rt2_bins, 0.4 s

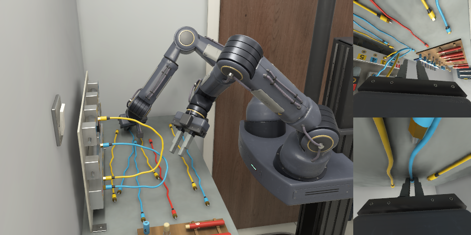R 585 -390 16, 22 -68 -70, 95 30 0, 11. L 445 71 146, 54 49 -69, -68 73 -1, 23. Base. Camera 617 1055 727, -15 -89 -42, -99 17 0

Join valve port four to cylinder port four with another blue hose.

0 125 98 141 128 128 106 254 143 92 90 126 132 131 201 128 128 128
